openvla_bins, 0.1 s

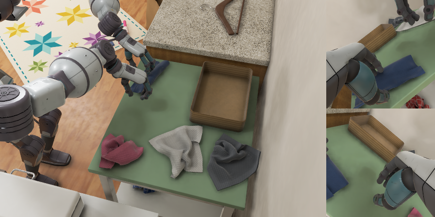R -110 -64 1338, 1 65 76, 100 7 -7, 30, tips 21 33 153, 30 83 155, 6 83 154. L -102 -189 1518, 22 72 66, -86 -17 48, 53, tips 21 -21 153, 30 -95 155, 6 -95 155. Camera 1079, -1 -65 -76

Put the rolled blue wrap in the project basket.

129 123 134 128 130 130 65 128 128 128 128 128 128 128 128 128 133 123 129 130 124 130 93 128 128 128 128 130 128 128 129 128
